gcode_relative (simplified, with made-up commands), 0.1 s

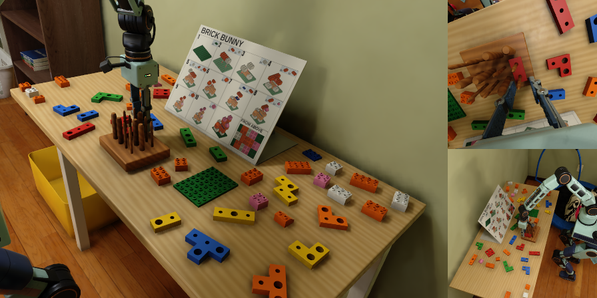R 470 248 59, 0 0 -100, -6 100 0, 37. Base. Camera 119 -584 539, 52 67 -53, 81 -58 7

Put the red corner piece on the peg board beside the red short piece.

G91 G1 X0.1 Y0.0 Z4.1 A0.0 B0.0 C0.0 S42.5
